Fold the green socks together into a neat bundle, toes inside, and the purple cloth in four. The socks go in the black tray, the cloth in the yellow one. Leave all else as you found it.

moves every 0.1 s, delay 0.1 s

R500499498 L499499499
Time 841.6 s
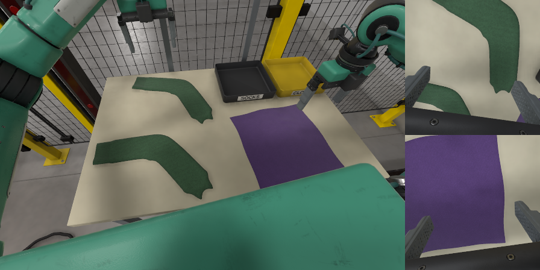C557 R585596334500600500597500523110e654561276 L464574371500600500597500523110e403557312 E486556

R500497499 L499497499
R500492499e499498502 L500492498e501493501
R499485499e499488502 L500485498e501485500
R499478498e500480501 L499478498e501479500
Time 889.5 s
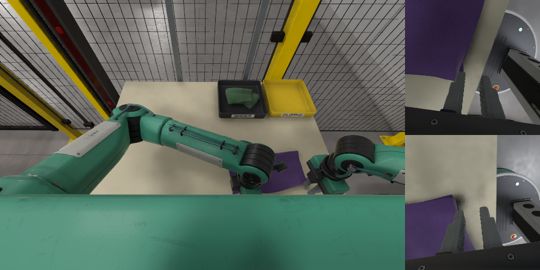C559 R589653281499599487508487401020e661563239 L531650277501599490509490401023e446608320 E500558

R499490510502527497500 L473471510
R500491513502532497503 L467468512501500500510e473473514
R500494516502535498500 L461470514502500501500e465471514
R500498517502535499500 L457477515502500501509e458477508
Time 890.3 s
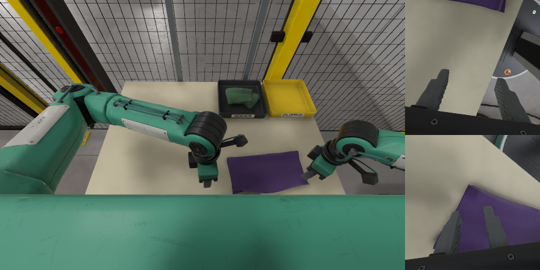C559 R590649294496600495425494435030e661563241 L500633289501600494509494401062e416594325 E500558

R500509515502535499500 L451497517502500501500
R501515513501534500504e499504511 L451497517502500501509
R500515509501527500500e499503510 L451497517
R500512506501519500500 L451497517501500501508
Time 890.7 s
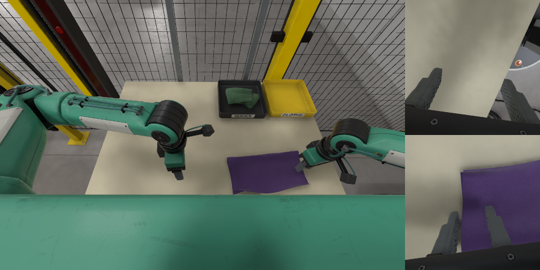C559 R591654300496600498402495479034e660565245 L479632297501600496509496400080e391588318 E500558

R499507502501510500500 L451498516
L451498517502500500509
L451497517
L451497517502500500509
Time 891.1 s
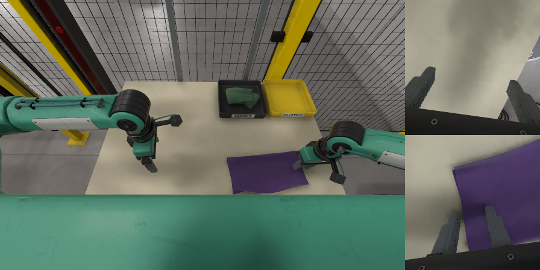C559 R591657302495600500400495492034e660566247 L459631305500600498509498400097e368582303 E500558

L452497517
L454497516501499501504
L462498513501499501500
L474499508
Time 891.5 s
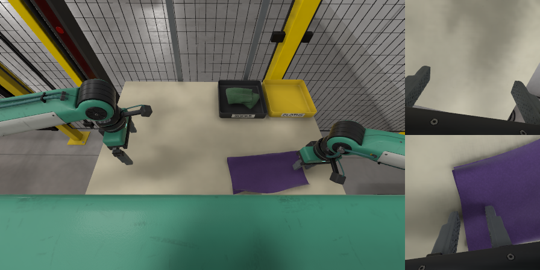C559 R591657302495600500400496492034e660566247 L439630313500600499509499400110e352575285 E500558

L487499504
hold
hold
hold
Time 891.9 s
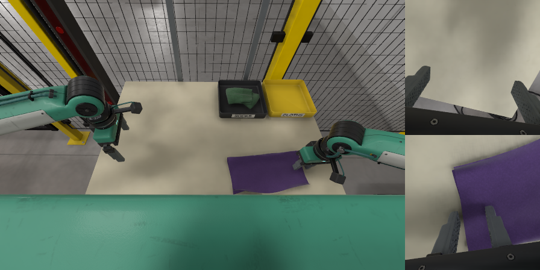C559 R591657302496600500400496492034e660566247 L434630315500600500510500400110e349573279 E500558

hold
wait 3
R501500499
R502502500499499500500 L500499499
R502504500
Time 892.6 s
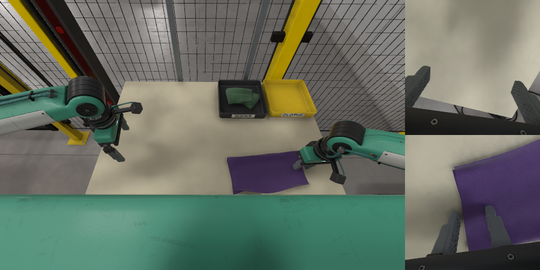C559 R592657302496600500400496491034e660566247 L435630315500600500510500400110e349573279 E500558

R501506500
R500506500
R500504499
R500502499
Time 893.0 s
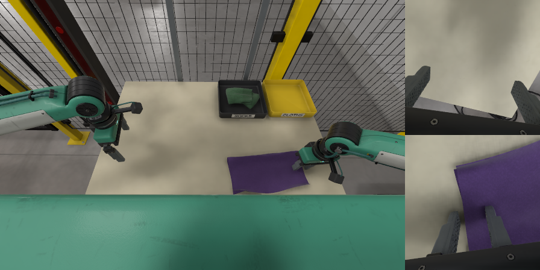C559 R592659302495600499401495491034e660567248 L435630315500600500510500400110e349573279 E500558

R500503499
R500502499
R500502499500500500500
R500502499500500500491
R500501499500500501500
R500501499500500503486
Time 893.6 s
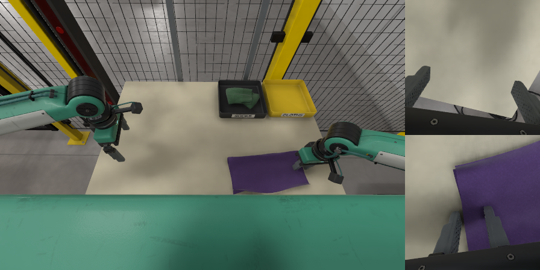C559 R592659302496600500401496491025e660567248 L435630315500600500510500400110e349573279 E500558

hold
R501502499500500502491
R500502499500500502500
R500502498499500502500
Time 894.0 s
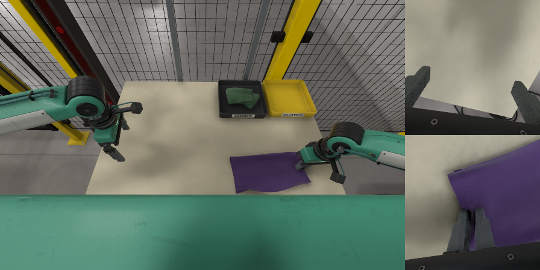C559 R592659302492600499401492491009e660566247 L435630315500600500510500400110e349573279 E500558

R500502498499500502500
R500502499500500502495
hold
R501502498
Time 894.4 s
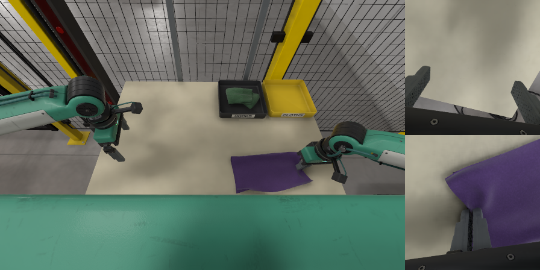C559 R592659302489599499401489490003e661566246 L435630315500600500510500400110e349573279 E500558

hold
hold
R496489498500500500490
R490478497
R481469497500500499500
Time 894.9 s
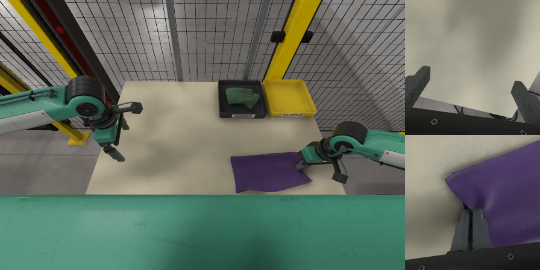C559 R591658302489599499401489491003e661566245 L435630315500600500510500400110e349573279 E500558

R473466496
R465469496
R461475495499500500500 L500500499
R458482495498500500500
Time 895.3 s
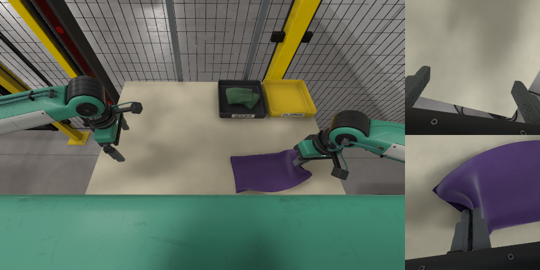C559 R580645301490599499401490491003e660566250 L435630315500600500510500400110e349573279 E500558

R456488495497500500500e484513549
R453494495
R453499495499500499500
R454505494
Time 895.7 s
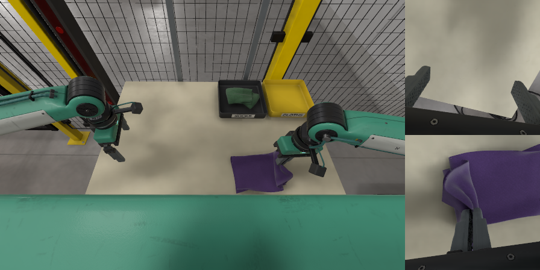C559 R562639300490599496401490491003e654572270 L435630315500600500510500400110e349573279 E500558

R456511495
R460517495502500501500
R466522496503500501500e471523529
R475524496503500500500
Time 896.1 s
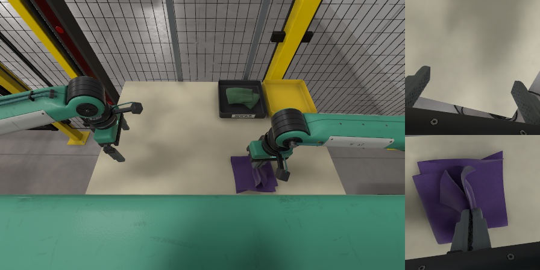C559 R543644298491599497401490491003e640583289 L435630315500600500510500400110e349573279 E500558

R484523497
R490521498
R492518499
R495511499
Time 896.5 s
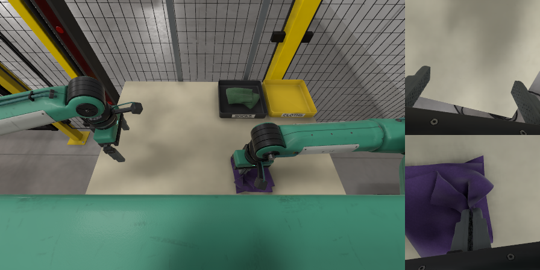C559 R535654297491600499401491491003e632591295 L435630315500600500510500400110e349573279 E500558

R497503499500500500517
R499500499
R498500499
R498500499
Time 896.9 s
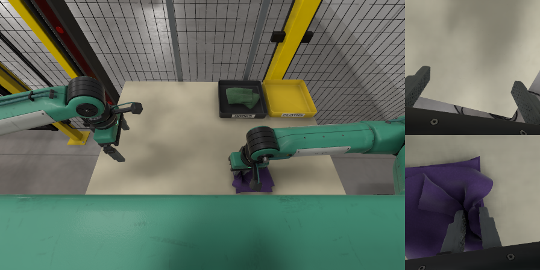C559 R533656297491600499401491491020e631593296 L435630315500600500510500400110e349573279 E500558

R497499499
R491499498
R485498498
R483494498
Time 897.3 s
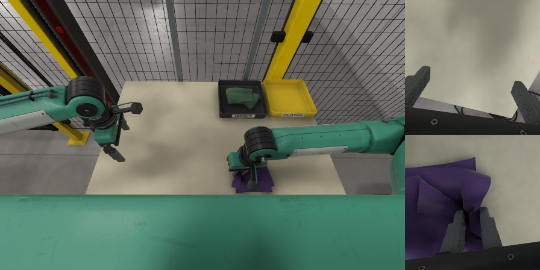C559 R531656297491600499401491491020e628594298 L435630315500600500510500400110e349573279 E500558

R484488497
R489485497
R495486498e495493508
R499492499
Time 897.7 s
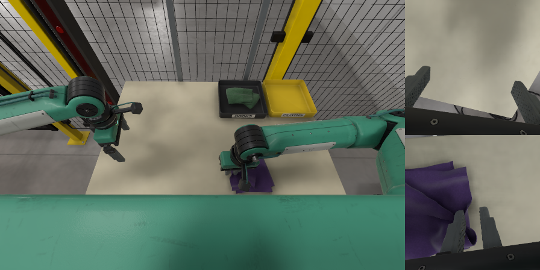C559 R524652296491600499401491491020e622595303 L435630315500600500510500400110e349573279 E500558

hold
hold
hold
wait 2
R502500499
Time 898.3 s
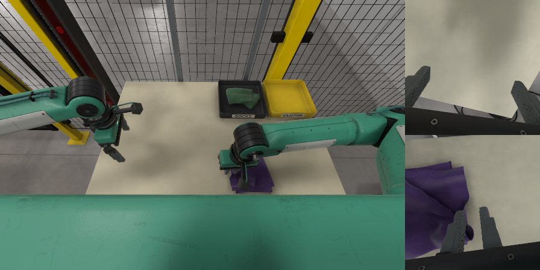C559 R524651296491600499401491491020e622594304 L435630315500600500510500400110e349573279 E500558

hold
hold
hold
R510495500500501500505
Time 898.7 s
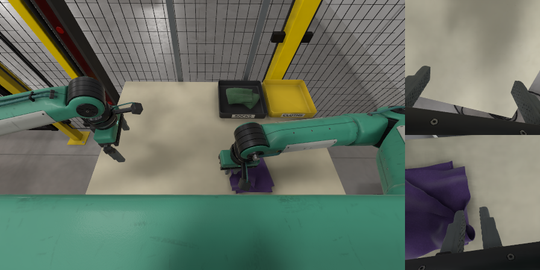C559 R524651296491600499401491491020e622594304 L435630315500600500510500400110e349573279 E500558

R522492500500502500513
R535492499500503500500
R543495499500504500508
R546497500500504500500
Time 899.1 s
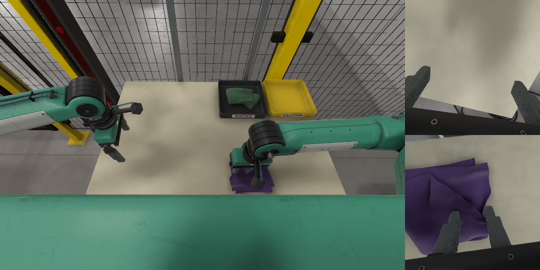C559 R535648296491600499401491494041e631590297 L435630315500600500510500400110e349573279 E500558

R546500500499504499505e538478459
R540505500499503499500e531480463
R532510500500503500500
R521513500501502500500
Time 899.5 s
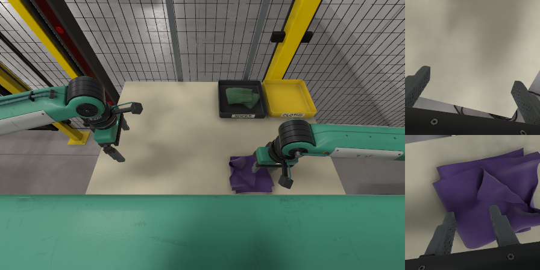C559 R553650297491600499400491500046e646582280 L435630315500600500510500400110e349573279 E500558

R512514499502501499500
R505510499
R501503500500501500503
hold
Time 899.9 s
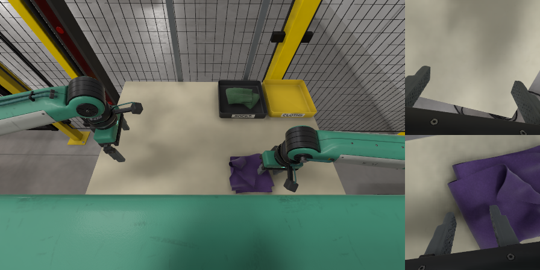C559 R558655296492600500400492501046e650581273 L435630315500600500510500400110e349573279 E500558

R500499499500500500500
hold
hold
L500499499
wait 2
R498502503501496500495
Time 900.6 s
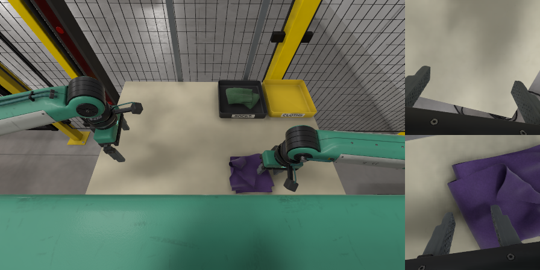C559 R558654296492600500400492501049e650581273 L435630315500600500510500400110e349573279 E500558

R497505509501488500500
R497508509500486500500
R498510505500492500500
R499509501
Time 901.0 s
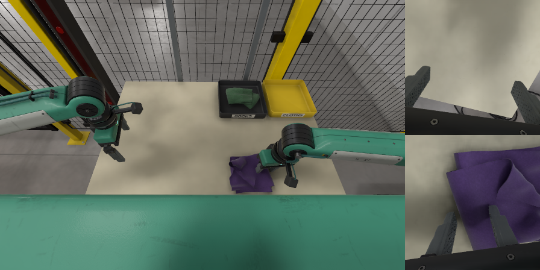C559 R557657300492600499401492487044e649582275 L435630315500600500510500400110e349573279 E500558

R500505499
R500503498
hold
hold
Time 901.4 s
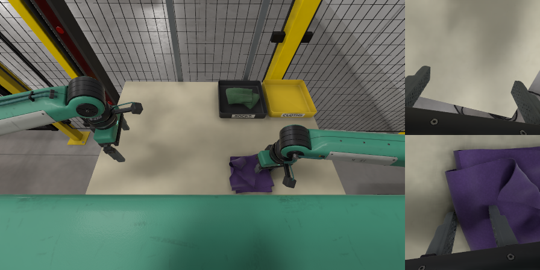C559 R557659300492600500401492486044e648583276 L435630315500600500510500400110e349573279 E500558

hold
R500502498499500501489
R500501498499500503500
R500501499499500505478
R500501499500500505500
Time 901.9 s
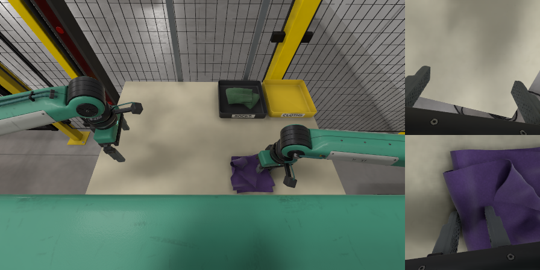C559 R557659300490600499401490486024e649583276 L435630315500600500510500400110e349573279 E500558

R500502499500500504490
R499502499499500504500
R499501499499500505493
R499501499500500505493
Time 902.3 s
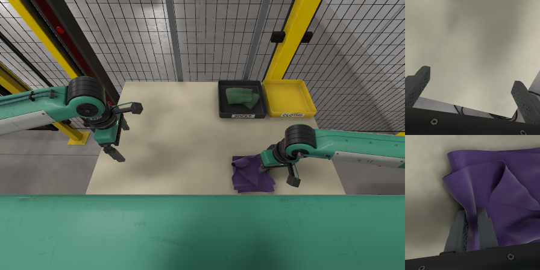C559 R557659300485599498402484486011e650582273 L435630315500600500510500400110e349573279 E500558

R499501499500501504495
R499502499500501502495
R499502499500500501495
hold
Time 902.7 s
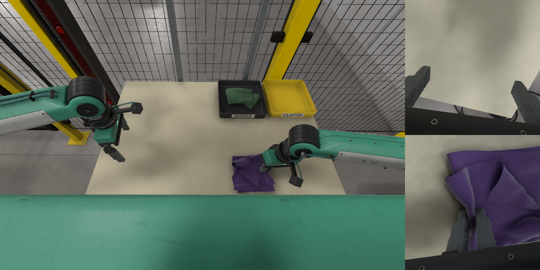C559 R557659300481598498403481487007e652581270 L435630315500600500510500400110e349573279 E500558

hold
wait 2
R496488500500498500500
R492475501501497500500
R490464503502496499500
